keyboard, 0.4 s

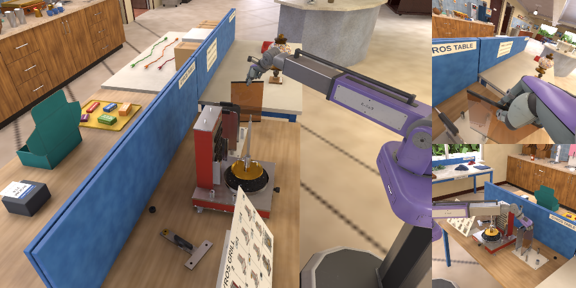R 161 651 1431, -37 93 1, -1 -1 100, 0, tips 15 39 122, 23 53 121, 6 53 123, -8 29 64, -17 31 56. Base. Camera 1021, 0 59 81, 100 1 0

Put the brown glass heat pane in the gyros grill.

> d53 r34 s37 q12
